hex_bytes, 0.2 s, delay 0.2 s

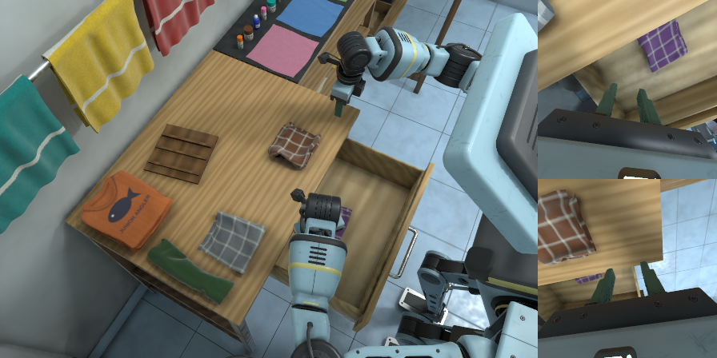R 197 919 739, 1 100 0, 48 0 87, 46. L 104 990 362, 2 100 6, 93 -4 38, 36. Base. Camera 1811, -1 88 48, 100 2 0

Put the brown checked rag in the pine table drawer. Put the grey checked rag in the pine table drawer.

8D96508188008008009607C56DC76E8227CB9BAA2F800800800
